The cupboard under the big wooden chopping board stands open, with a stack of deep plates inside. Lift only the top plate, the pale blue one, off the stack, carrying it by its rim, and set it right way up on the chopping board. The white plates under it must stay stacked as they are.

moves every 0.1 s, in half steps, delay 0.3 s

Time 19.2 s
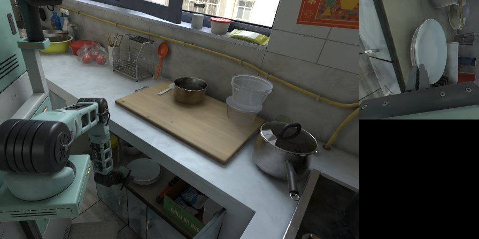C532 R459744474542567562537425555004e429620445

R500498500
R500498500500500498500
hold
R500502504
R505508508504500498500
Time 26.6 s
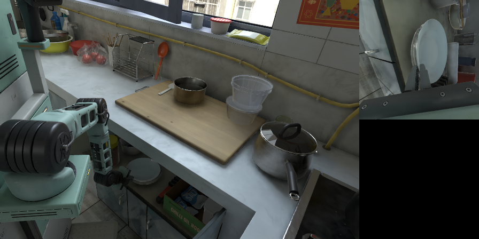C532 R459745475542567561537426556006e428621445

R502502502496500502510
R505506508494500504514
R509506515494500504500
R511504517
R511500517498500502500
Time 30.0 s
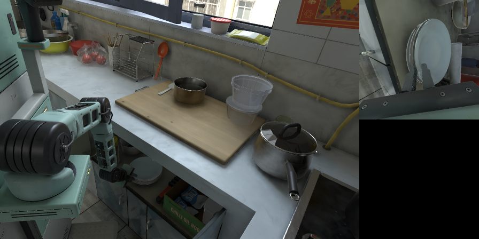C532 R462746479539571559540429558014e431620445

R500500500
hold
hold
hold
hold
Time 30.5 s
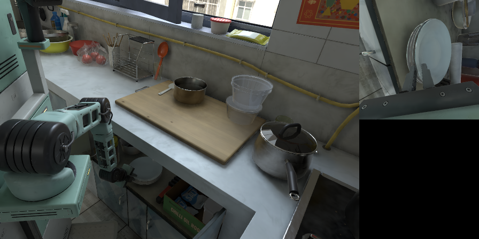C532 R462746479539571559540429558012e431620445

R496500494
R491498487
R488500481
R486500481
R489502485
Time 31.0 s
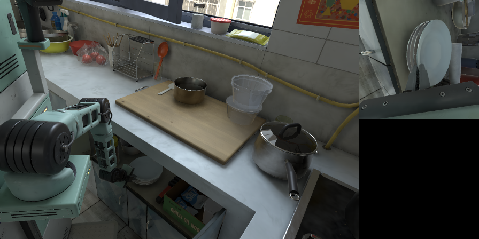C532 R462746478540570559539429558004e430620445

R491502489500500502513
R495502492
hold
hold
hold
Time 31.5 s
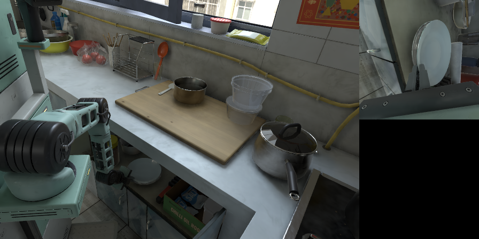C532 R460746475540570559539429558004e429620445

R503498506506500496500
R505498508515500489500
R505500508517500489500
R502500504511500493500
R502494504506500496500
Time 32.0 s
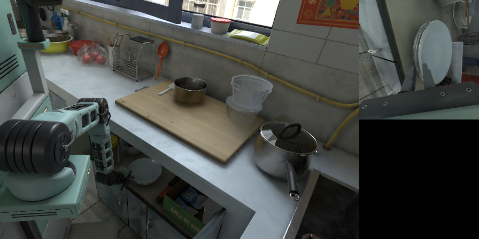C532 R460747475541568561538427557017e428623444

R502492502
R502486504
R502482504
R502478504
R503476506
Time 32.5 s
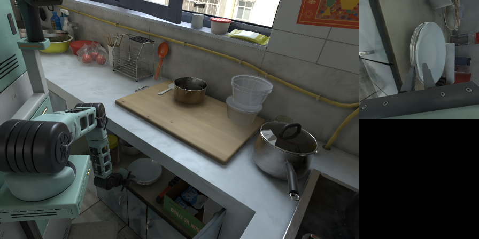C532 R461746476544561565534421551017e427625443

R503478506
R502484504
hold
hold
hold
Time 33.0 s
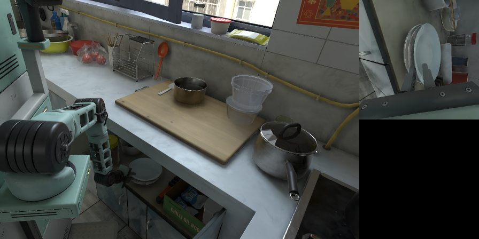C532 R461741477544562565534421551017e427620445

R500498500500500498500
R500498502495496492500
R498498502491494487500
R498498502487494483500
R498498500482498479500
R500500500480504476500
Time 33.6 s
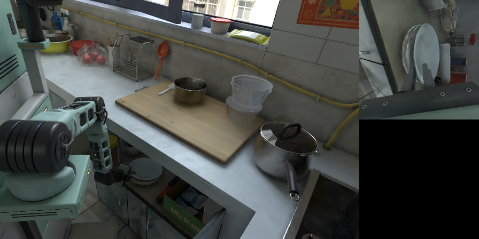C532 R461740478545562565531421553017e425620445

R500500502480510474500
R502500502480514474500e465508493
R500500502480520476500
R500502502482524477500
R502500502484528477500
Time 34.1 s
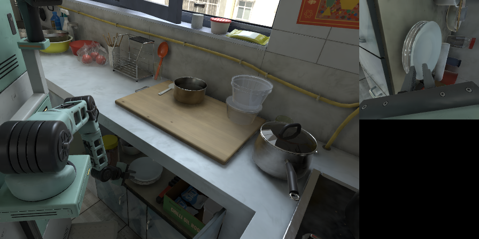C532 R462740478556561556518425564017e417620444

R504500500486532479500
R502500500492534481500
R504498500498536482500
R506498497505536486500
R506496499513534491500
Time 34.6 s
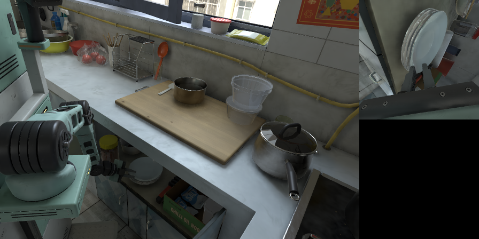C532 R462740479578554530520432571017e414627441

R502496500522530496500
R502496498530522501500
R502498498535512507500
R502500498535502513500
R502500498534494517500
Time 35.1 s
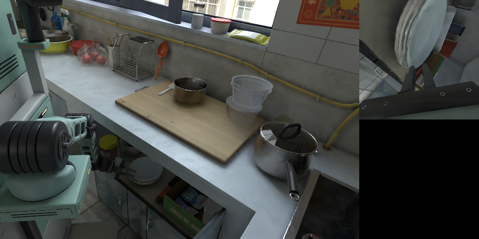C532 R463740479588546511532424556017e417635438

R502502498530488522500
R502502500526482524500
R502500500522478524500
R502500500518474523500e489470509
R504500500514472521500e513476511
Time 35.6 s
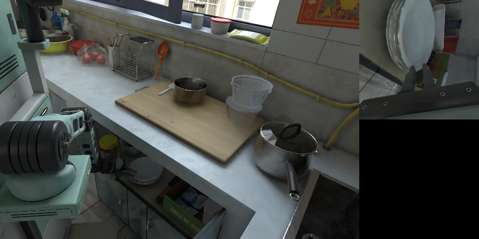C532 R464740478581552526543416534017e413626441

R504502502510468519500e531482511
R502502504508464517500
R500502504503462512500
R498500504498462504500
R498498504496464498500
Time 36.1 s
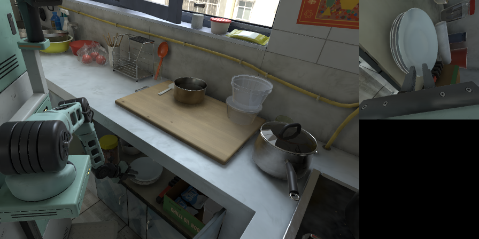C532 R464741479561561551550421535017e415621444

R498498502493470493500
R498498502495480492500
R498498500497490494500
hold
R500500500
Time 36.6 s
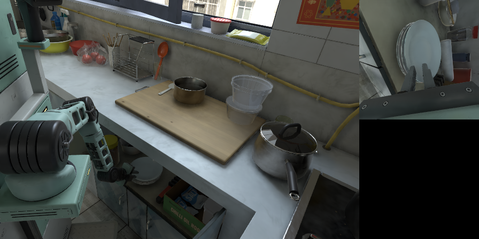C532 R464741479544563564538422550017e416622444

hold
R500500500498500500500
R500504504490500505500
R501508512481500512500
R503512514477500516500
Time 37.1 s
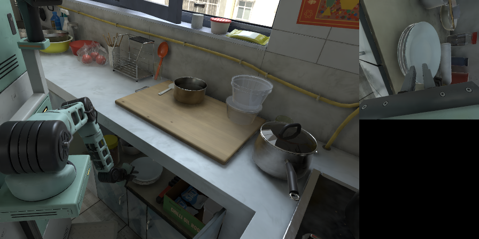C532 R464741479543563565535422552017e416622444

R503512510477500514500
R500510500485500509500
R496504494
R491502485
R489500483
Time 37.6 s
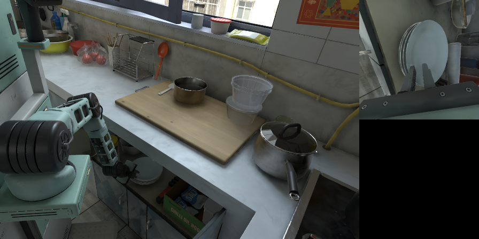C532 R465744482537576554542435563017e423616446

R489500485
R491500489
R493492491
R493484491502500498500
R489484483506500496500
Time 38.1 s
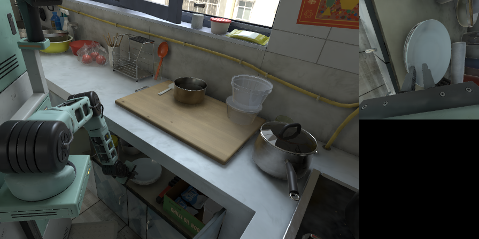C532 R463744479536577553543436564016e421616446

R482492473508500495500
R480506472510500495500
R482516475510500495500
R488518481508500495500
R493514491506500496500
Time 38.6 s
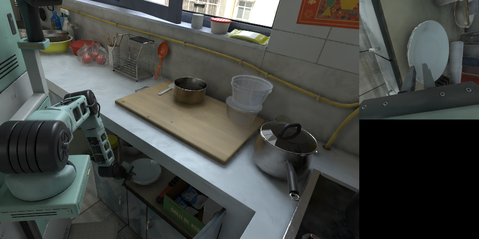C532 R460742474538574556541433561017e417616445

R498508496
hold
hold
R504504506498500500500
R511506511
